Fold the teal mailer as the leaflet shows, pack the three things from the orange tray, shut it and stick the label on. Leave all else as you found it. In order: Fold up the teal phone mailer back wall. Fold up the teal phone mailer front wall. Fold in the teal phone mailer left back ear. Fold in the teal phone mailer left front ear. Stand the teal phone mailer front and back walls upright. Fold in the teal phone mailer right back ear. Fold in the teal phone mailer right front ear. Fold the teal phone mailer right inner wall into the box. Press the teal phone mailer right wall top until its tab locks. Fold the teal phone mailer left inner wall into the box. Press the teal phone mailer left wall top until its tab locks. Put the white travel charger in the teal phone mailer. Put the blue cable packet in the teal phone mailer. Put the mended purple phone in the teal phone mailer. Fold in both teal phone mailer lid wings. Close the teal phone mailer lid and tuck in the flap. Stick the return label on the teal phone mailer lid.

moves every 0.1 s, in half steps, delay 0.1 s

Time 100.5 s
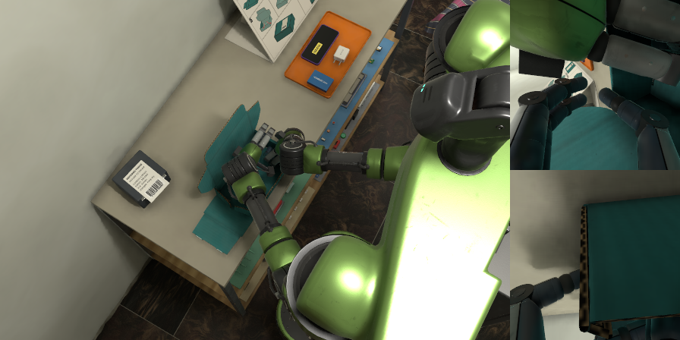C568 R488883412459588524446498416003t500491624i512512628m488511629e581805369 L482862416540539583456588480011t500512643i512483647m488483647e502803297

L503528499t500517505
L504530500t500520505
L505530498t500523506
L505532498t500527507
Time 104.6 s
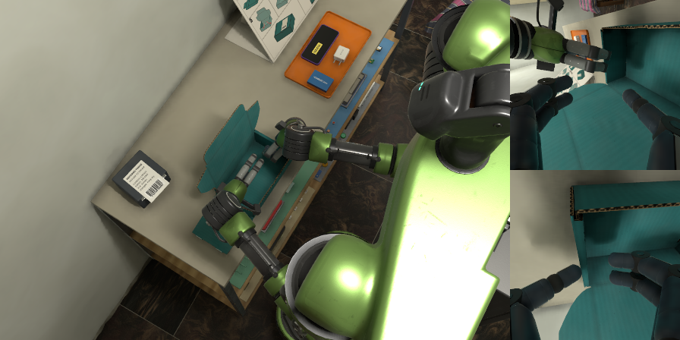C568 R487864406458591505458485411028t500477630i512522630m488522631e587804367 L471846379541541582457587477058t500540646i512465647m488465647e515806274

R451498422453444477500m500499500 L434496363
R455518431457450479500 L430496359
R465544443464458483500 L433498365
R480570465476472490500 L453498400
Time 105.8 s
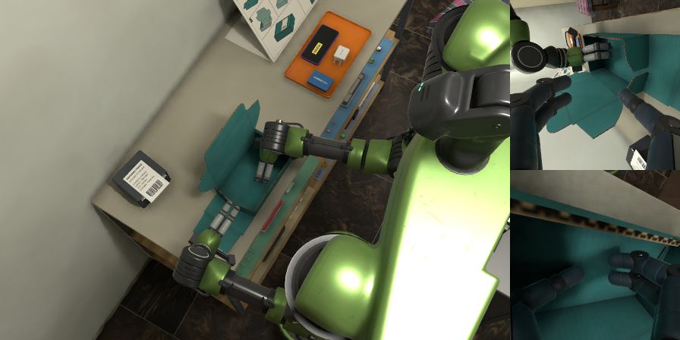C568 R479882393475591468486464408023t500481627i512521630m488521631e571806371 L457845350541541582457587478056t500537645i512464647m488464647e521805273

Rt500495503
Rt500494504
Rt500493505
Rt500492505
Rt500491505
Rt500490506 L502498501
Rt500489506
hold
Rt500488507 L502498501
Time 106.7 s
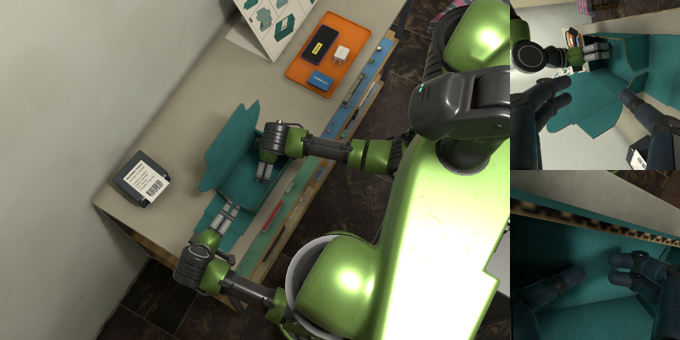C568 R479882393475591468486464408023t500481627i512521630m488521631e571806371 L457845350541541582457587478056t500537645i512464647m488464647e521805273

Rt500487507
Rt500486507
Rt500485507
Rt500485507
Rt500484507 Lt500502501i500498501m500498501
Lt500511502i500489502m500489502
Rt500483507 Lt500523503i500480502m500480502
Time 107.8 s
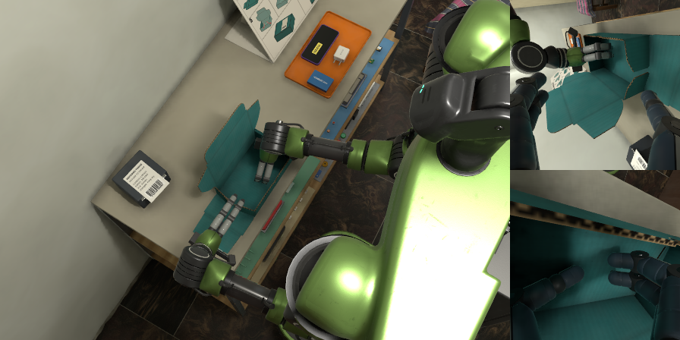C568 R479882393475591468486464408025t500480628i512521630m488521631e571806370 L457845350541541582457587478126t500572646i512428647m488429648e521805273

Lt500503499
Rt500480508
L497504501497500501500t500498501i500502501m500501501
L495510497493500501500t500490503i500508502m500507502
Rt500480507 L489518494488500501500t500495500i500505500m500505500
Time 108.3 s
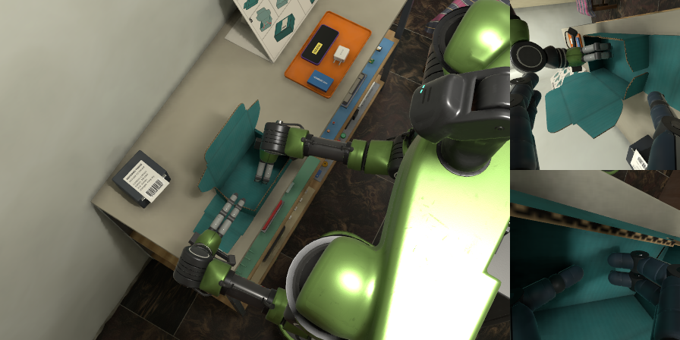C568 R479881393475591468486464408026t500479629i512521630m488521631e571806370 L457845350541542581457587477126t500572647i512428648m488428648e520805274

Rt500479507 L488522493485498499500
L488524493485498499500t500500498i500501498m500501498
L488524493484498501500t500498499i500502499m500502499
L488524493484498501500t500496499i500503499m500503499
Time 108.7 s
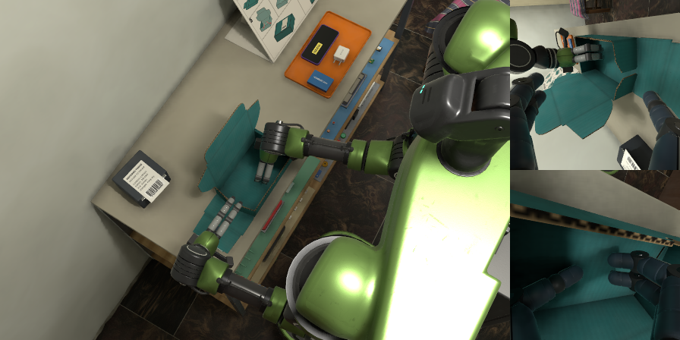C568 R479881393475591468486464408026t500479629i512521630m488521631e571806370 L455849348540548578457585470118t500568646i512433647m488433647e519805274

Rt500478507 L486524493484498501500t500495500i500504500m500504500
L488524493484498501500t500495500i500505500m500505500
L488524493484498501500t500495500i500505500m500505500
Rt500478507 L488524493484498501500t500495500i500505500m500505500
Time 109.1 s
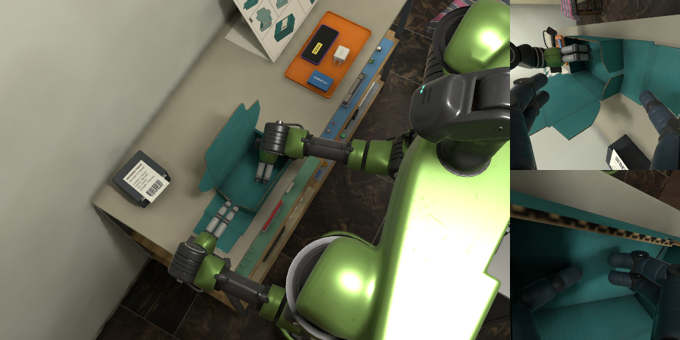C568 R479881393475591468486464408026t500478629i512521630m488521631e571806370 L453853347539554574458582462107t500562645i512438647m488438647e516806275

L488524493484498501500t500495500i500505500m500505500
Rt500478507 L486524493484498501500t500495500i500505500m500505500
L486524493483498502500t500495500i500505500m500505500
L488524493483498502500t500495500i500505500m500505500
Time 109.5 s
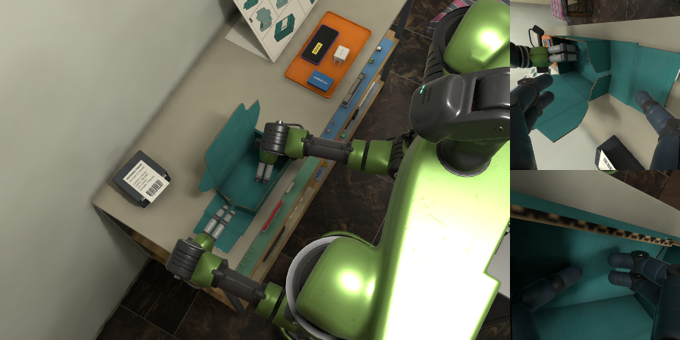C568 R479881393475591468486464408026t500478629i512521630m488521631e571806370 L451857345538560570458579455095t500556645i512444647m488444647e514806276

Rt500477507 L489524492483498502500t500495500i500505500m500505500
L488524493483498502500t500495500i500505500m500505500
L488524493483498502500t500495500i500505500m500505500
L488524493483500502500t500495500i500505500m500505500
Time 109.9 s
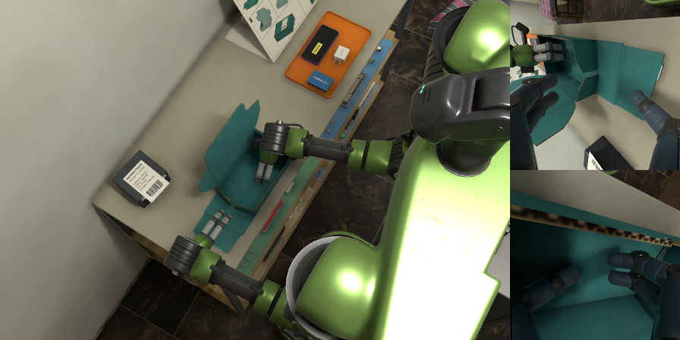C568 R479881393475591468486464408026t500478629i512521630m488521631e571806370 L449861344537567565457574448084t500550645i512450646m488450647e512806277

L488524493485500503500t500495500i500505500m500505500
L487524495485498503500t500495498i500505500m500505500
L486524497485498503500t500495496i500505498m500505498
L487526500485498503500t500494493i500505496m500505496
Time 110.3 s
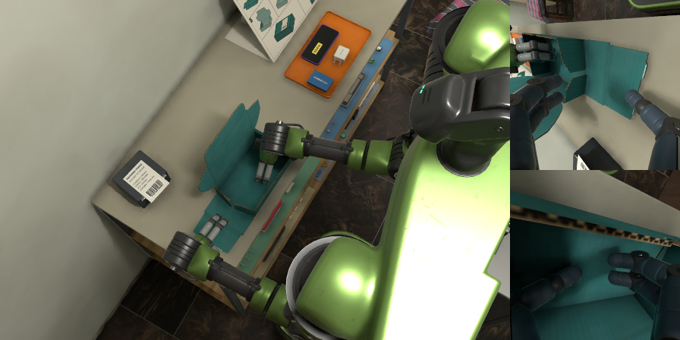C568 R479881393475592468486464408026t500478629i512521630m488521631e571806370 L447865342536572559457569442071t500544644i512456646m488455646e510806278

L487526502485498503500t500495493i500506493m500506493
L489526503485498503500t500495493i500505493m500505493
L488526505485498503500t500495493i500504493m500504493
L490522506486498504500t500497497i500503496m500503496
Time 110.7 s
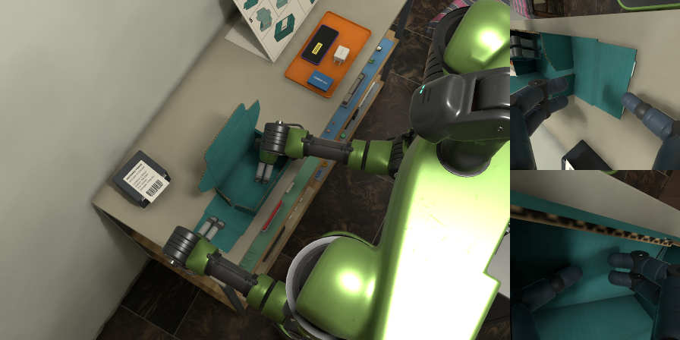C568 R479881393475592468486464408026t500478629i512521630m488521631e571806370 L445869342534577554456563436057t500537635i512463638m488463638e507806280

Lt500494498i500504499m500504499
L496506503t500500499i500502497m500502497
Rt500477507 Lt500496498i500503499m500503499
Lt500493497i500505499m500506499
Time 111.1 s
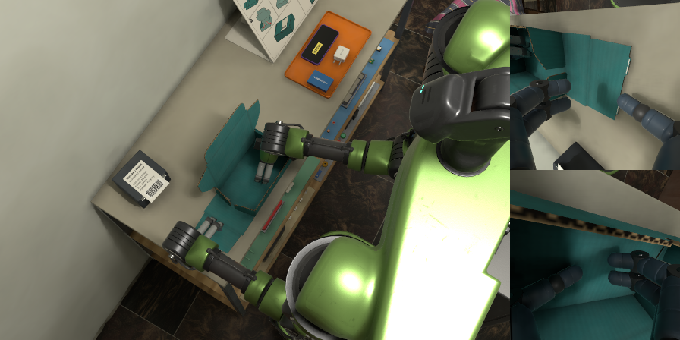C568 R479881393475592468485464408026t500478629i512521630m488521631e571806370 L444871342532580551456560434050t500534633i512467635m488466635e506806281

Lt500502500i500499499m500499499
Lt500504501
hold
hold
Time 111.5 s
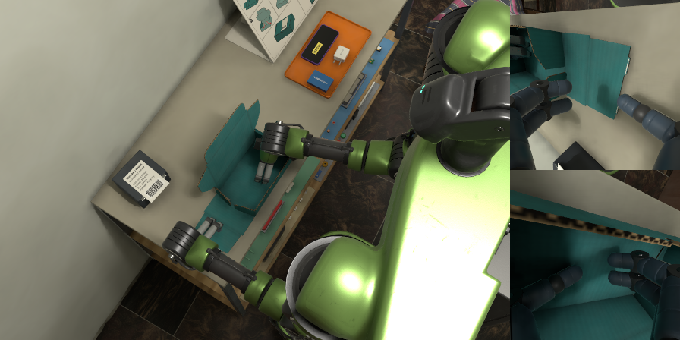C568 R479881393475592468486464408026t500478629i512521630m488521631e571806370 L444870342532580551456560434052t500535633i512466634m488466634e506806281

L500502504
hold
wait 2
L496512507
L494524511
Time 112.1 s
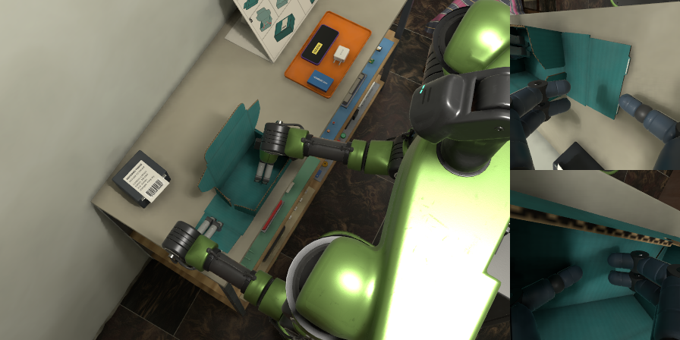C568 R479881393475592468485464408026t500478629i512521630m488521631e571806370 L444871342532580551456560434053t500535633i512466634m488466634e506806281

L494534511
L499540511
L502536508498500499500
L504528509
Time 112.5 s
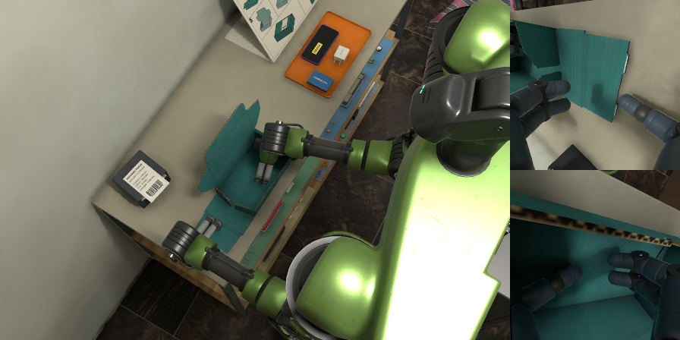C568 R479881393475592468485464408026t500478629i512521630m488521631e571806370 L443876344533580551456560434053t500535633i512466634m488465634e504805282

L506516510
L509508516500500500500
L515504524
Rt500477507 L518502530
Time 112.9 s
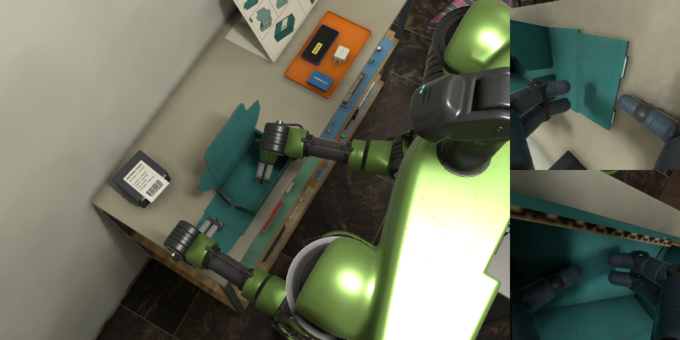C568 R479881393475592468486464408027t500478629i512521630m488521631e571806370 L444878345533580550456560433052t500534632i512466634m488465634e504805283

L516500525
Rt500477507 Lt500502501
L510496512
L508492511t500499501
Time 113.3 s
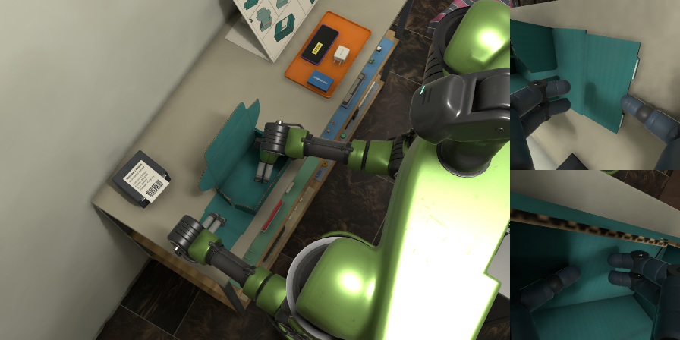C568 R479881393475592469485464408028t500476629i512521630m488521631e571806370 L446878347532580550456559433055t500538632i512466634m488465634e504805283

Rt500479507 L506486510t500498501
Rt500480507 L506482510t500496501
L506476510t500494500
Rt500481507 L510470512t500493499
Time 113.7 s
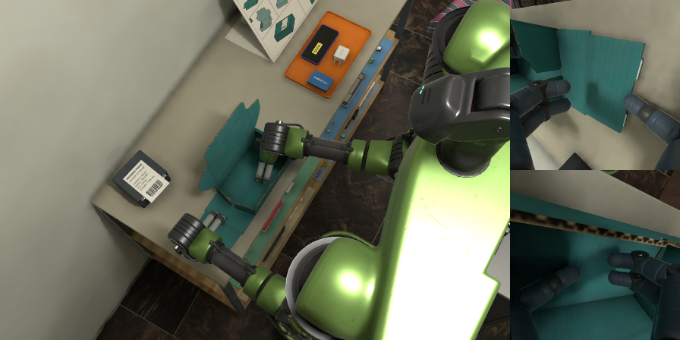C568 R479881393475592469485464408028t500476629i512521630m488521631e571806370 L446876348532580550456560433058t500541634i512466634m488465634e505805282

L511466517t500491499
L514464521t500490498
Rt500482507 L516466525t500490498
Rt500483507 L520470526t500489498
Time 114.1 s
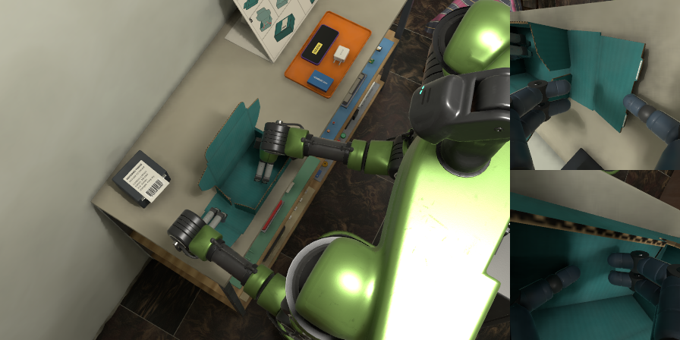C568 R480881393475592469485465408029t500475630i512521630m488521631e571806370 L447870349532581550456559433057t500540633i512466634m488465634e505805282

L519476528t500490499
Rt500484507 L517484523t500491499
L504492502503500499500
L487502477504500500500t500497501
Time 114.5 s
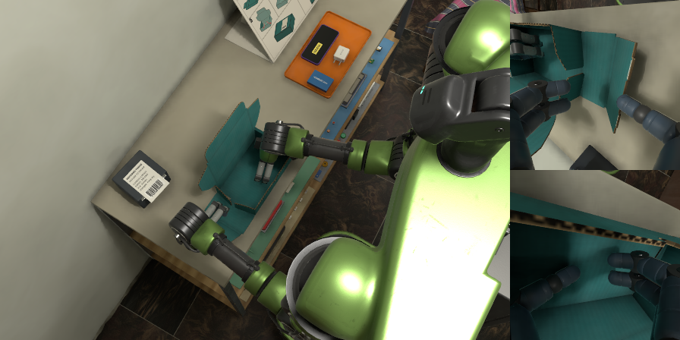C568 R480881393475592469485465408029t500476630i512521630m488521631e571806370 L449866352532581550456559433048t500530631i512466634m488465634e505805282

Rt500484507 L473522456506500501500t500500502
R504518497t500484507 L466540448508500502500t500505502
R504518497496500498500 L473556456508500502500t500506501
L481562472510500503500t500505500
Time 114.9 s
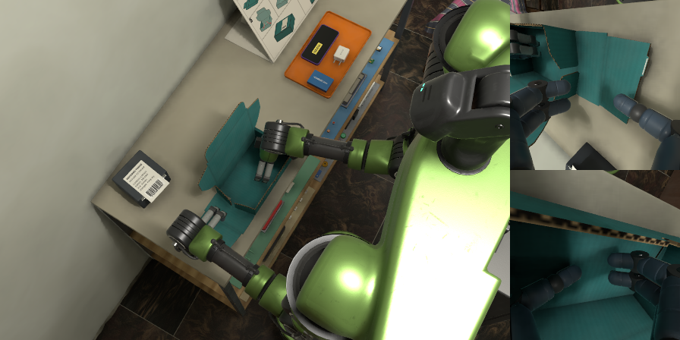C568 R480881393475592469485464408028t500477630i512521630m488521631e571806371 L445869347532579552455561435048t500531633i512466634m488465634e506806281

R504518497 L494550490510500503500t500503500
L504532502508500502500
L506514506
Rt500484507
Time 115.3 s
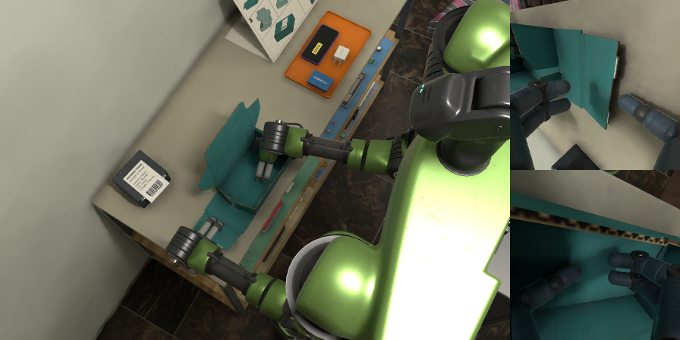C568 R480881393476592469485465408028t500477630i512521630m488521631e571806371 L444877344531577556454564438052t500535633i512466634m488465634e507806280

Rt500485507 L501502503502500501500
hold
L499500502
hold
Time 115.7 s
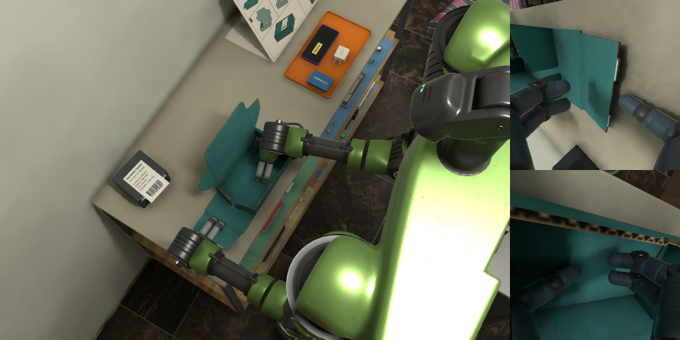C568 R480881393476592469485465408027t500477630i512521630m488521631e571806371 L444877345531576557454564439052t500535633i512466634m488465634e507806280

L503500504
L513500518501500503500
Rt500485507 L522500535
L531498548505500503500
L533492549509500500500t500501501i500499501m500499501
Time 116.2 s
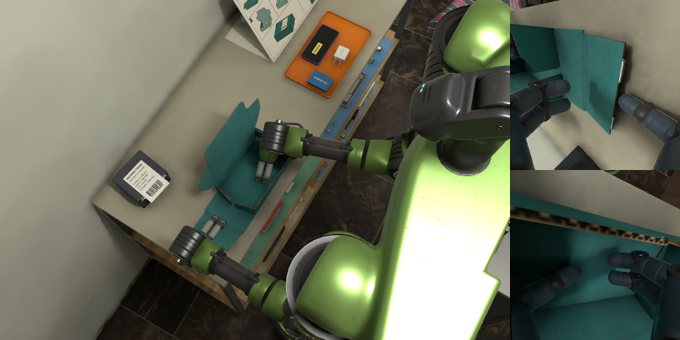C568 R480881393476592469485465408027t500477630i512521630m488521631e571806371 L446877348530576557453564439052t500535633i512466634m488465634e508806280

L527476539514500499500
L518458525518502496500t500503503i500497503m500498503
Rt500485507 L510442515523502494500t500503504
L509430509528504490500i500499502m500499502
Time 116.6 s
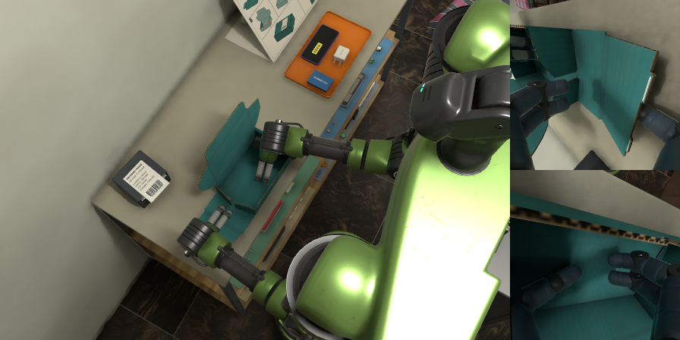C568 R480881393476592469485465408027t500477630i512521630m488521631e571806371 L450873354531572562454569444057t500538635i512464636m488464636e510806278

L516420517533506484500
Rt500486506 L521414529537506477500
L530422545541508474500t500497500
L536436555545508472500
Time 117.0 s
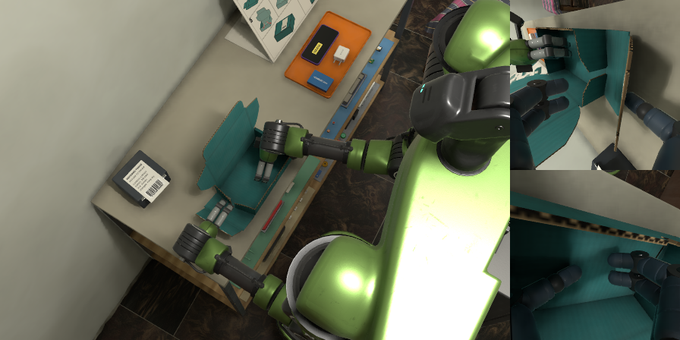C568 R480881393476592469485465408027t500477630i512521630m488521631e571806371 L453860357538557573459581458061t500541638i512463637m488463637e511806278

L540456562545508470500t500496499
L539474559545508470500
L534488555542506472500t500498499
L528502542538506475500t500499499
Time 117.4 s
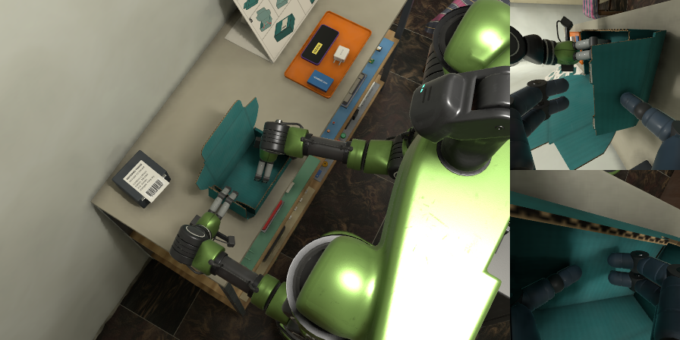C568 R480881393476592469485465408027t500477630i512521630m488521631e571806371 L459853366548532582471594481057t500537637i512463637m488463637e509806279

L509524516535506478500
L492546489528504481500t500497494i500504495m500504495
L485564481514502491500t500496499i500505499m500505499
L489570487499498502500t500490497i500509498m500509498
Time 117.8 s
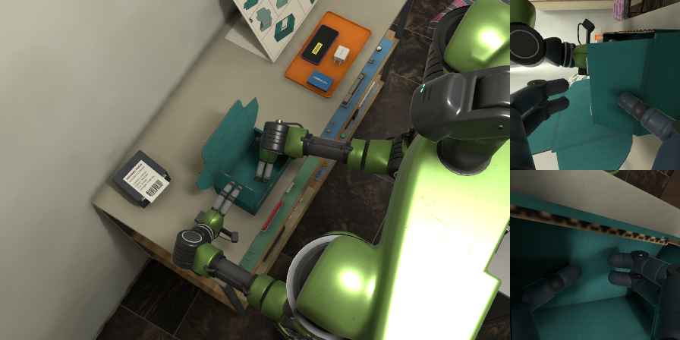C568 R480881393476592469485465408027t500477630i512521630m488521631e571806371 L461856368553511584482598499051t500534633i512465635m488465635e504805282

L498562499484496512500t500484493i500513495m500513495
L503548506479496518500t500484491i500514494m500514494
L506532510478496520500t500486489i500514491m500514491
L506522510480496521500t500505502i500500499m500499500
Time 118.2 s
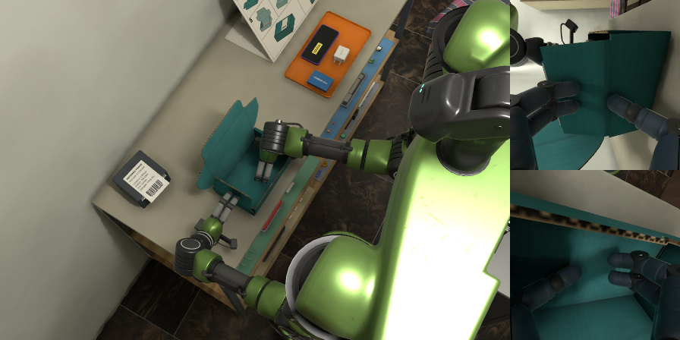C568 R480881393476592469485465408027t500477630i512521630m488521631e571806371 L460865368551518584477597493021t500517626i512479630m488479630e505805282

L506514510482496522500i500495502
Rt500487505 L508510511482494525500i500492504m500494503
L508506511481492528500i500494503m500497501
L508504511477490531500i500496503
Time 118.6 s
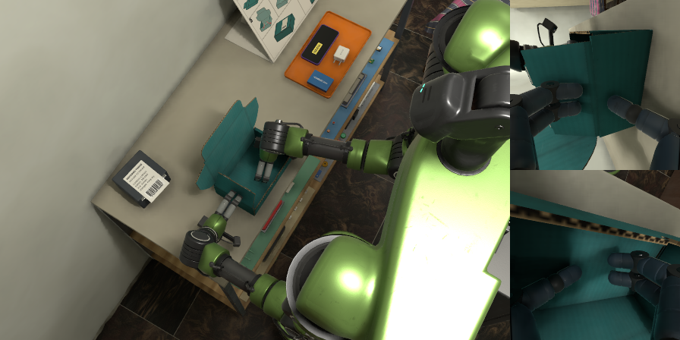C568 R480881393476592469485465408027t500477630i512521630m488521631e571806371 L461868369546533582466592482029t500524629i512478629m488477631e509806279

L510502510474490536500m500501500
L512502511472488540500t500499500i500500503
L511508513466484547500t500498499i500500501m500502499
L511512513459478555500t500494498i500502501m500504499
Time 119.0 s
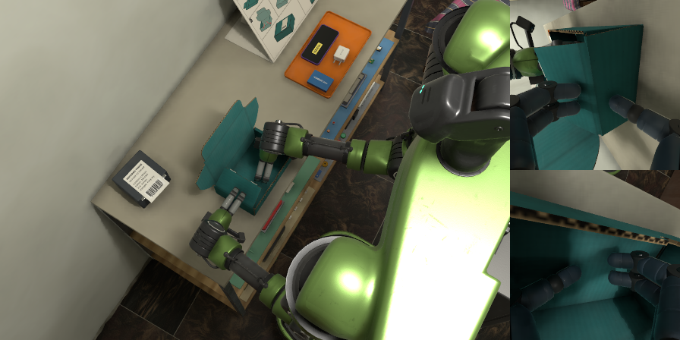C568 R480881393476592469485465408028t500477629i512521630m488521631e571806371 L461868370534551579451581468029t500524629i512477629m488478631e514806275

Rt500488506 L508516511456474561500t500497498i500501501m500502499
L502516508457470563500t500498499
L499522506456468561500t500502502i500502502m500499501
L496528507455468555500t500503502m500498501
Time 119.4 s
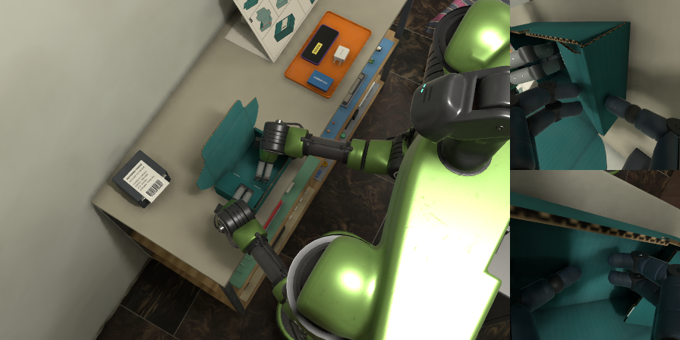C568 R480881393476592469485464408027t500477629i512521630m488521631e571806371 L462871371505575566436553445025t500520628i512476630m488480630e514805272

L495536509454468548500
L492540511456470540500t500500501i500501500m500500501
L494542508460472533500t500497499i500503499m500502500
L494536503464476526500t500494497i500505498m500505498
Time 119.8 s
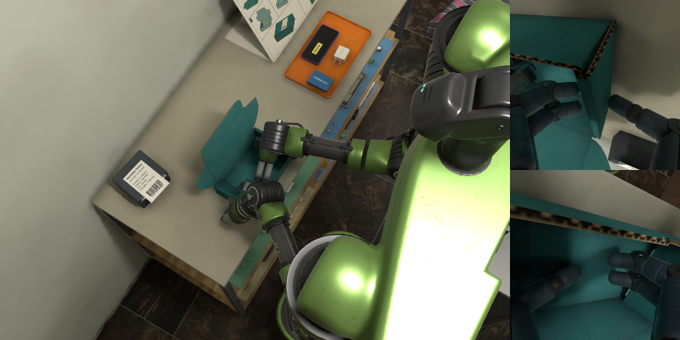C568 R480881393476592469485464408027t500477629i512521630m488521631e571806371 L461877372475586545437522425028t500522630i512475631m488478631e510806281

L496526498473484517500t500493496i500506497m500505497
Lt500502501i500504500m500499500
hold
Lt500505503i500503501m500497502
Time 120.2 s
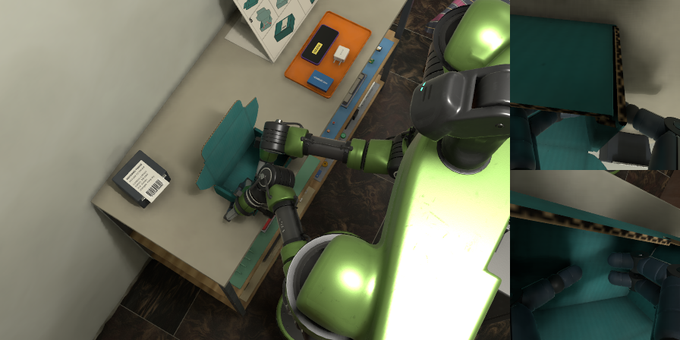C568 R480881394476592468485464408027t500478629i512521630m488521631e571806371 L460880372464588531443505418023t500519628i512477630m488481629e508805289

Lt500502501m500499501
Li500505500
Lt500495500i500502500m500504500
Li500501500m500505500
Lt500495500i500501499m500505500
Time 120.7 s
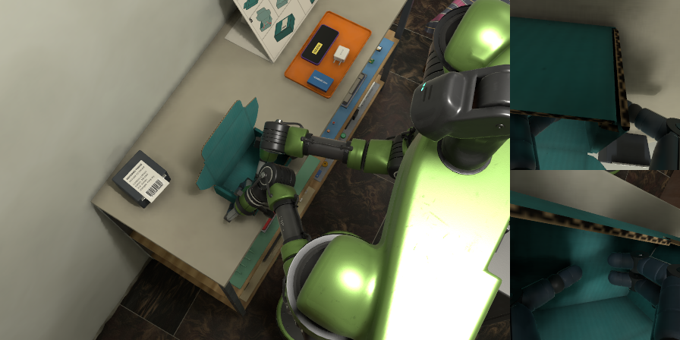C568 R480881394476592468485464408027t500478629i512521630m488521631e571806371 L460881372463588530443505418024t500520630i512477631m488480631e508805289

Lt500499499i500503499m500502499
Lt500492494i500509496m500508496
Lt500486489i500514493m500513493
L497502496t500483488i500517492m500515492
